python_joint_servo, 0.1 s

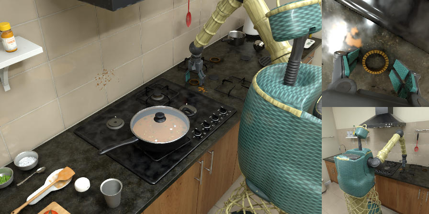R joints 134 16 -5 101 -14 -32 78, 736 -394 14, 0 0 -100, 99 16 0, 90. Torso joints 631. Base. Camera -261 1117 1098, 53 -62 -58, -77 -64 -1
arm.servo_j([2.341, 0.280, -0.090, 1.771, -0.246, -0.551, 1.356])
arm.gripper.move(0.090)
torso.move(0.631)
base.move(0.000, 0.000, 0.000)

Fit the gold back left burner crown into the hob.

arm.servo_j([2.342, 0.279, -0.090, 1.771, -0.246, -0.552, 1.356])
arm.gripper.move(0.050)
